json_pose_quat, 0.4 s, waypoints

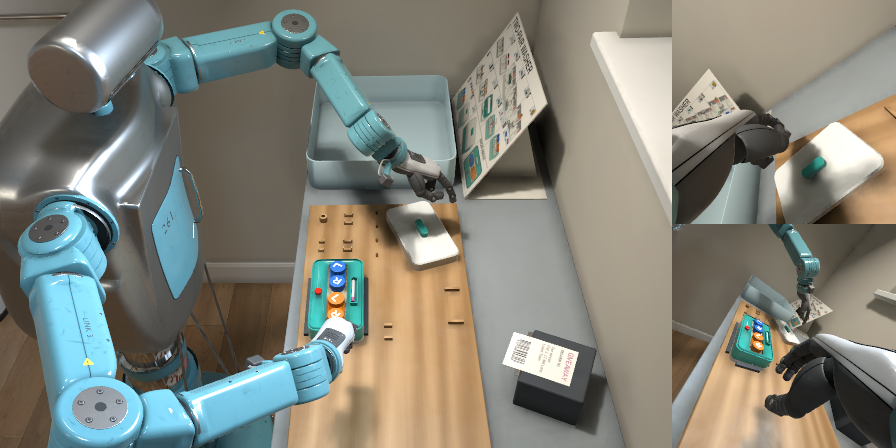R 431 -213 130, 0 25 -97, 41 88 22, 33, tips 15 23 125, 24 71 125, 6 71 125. L 592 193 118, 0 0 -100, -94 -34 0, 0, tips 33 -81 94, 29 -113 120, 5 -40 65. Base. Camera 513 -891 1067, -7 73 -68, 100 5 -5
{"right": {"position": [0.431, -0.213, 0.130], "rotation": [0.027, -0.211, -0.970, -0.121], "gripper": 0.033, "thumb": [0.015, 0.023, 0.125], "index": [0.024, 0.071, 0.125], "middle": [0.006, 0.071, 0.125]}, "left": {"position": [0.592, 0.193, 0.118], "rotation": [0.000, -0.819, 0.574, 0.000], "gripper": 0.000, "thumb": [0.033, -0.081, 0.094], "index": [0.029, -0.113, 0.120], "middle": [0.005, -0.040, 0.065]}, "base": [0.000, 0.000, 0.000]}

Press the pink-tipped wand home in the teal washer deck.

{"right": {"position": [0.431, -0.214, 0.130], "rotation": [0.026, -0.212, -0.969, -0.122], "gripper": 0.034, "middle": [0.006, 0.070, 0.125]}, "left": {"position": [0.580, 0.179, 0.116], "rotation": [0.000, -0.758, 0.653, 0.000], "thumb": [0.033, -0.079, 0.095], "index": [0.029, -0.110, 0.121]}}
